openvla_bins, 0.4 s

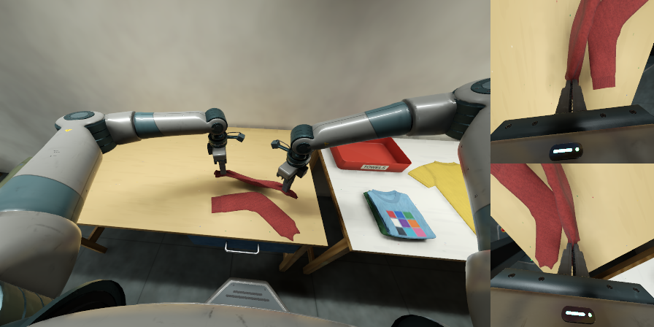R 170 101 676, 0 66 75, 73 -51 46, 4. L -99 33 738, 0 67 75, 13 74 -66, 4. Base. Head 5 48. Camera 1474, 0 -67 -75

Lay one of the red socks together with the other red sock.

127 110 100 128 128 128 10 128 109 100 128 128 128 9 128 128 128 128 128
